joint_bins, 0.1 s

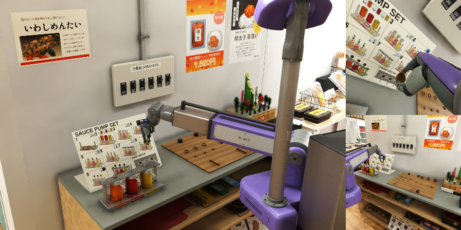R joints -40 95 151 -24 -66 41, 641 429 184, 0 -1 -100, 100 7 0, 6, tips 16 27 122, 15 64 122, 7 33 70, -8 29 64, -17 31 56. Torso joints 630. Base. Camera -859 899 925, 86 -35 -36, -38 -92 0

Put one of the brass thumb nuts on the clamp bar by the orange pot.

123 130 131 129 127 123 0 128 128 128 128 128 128 128 128 128 128 128 128 128 128 128 128 128 128 128
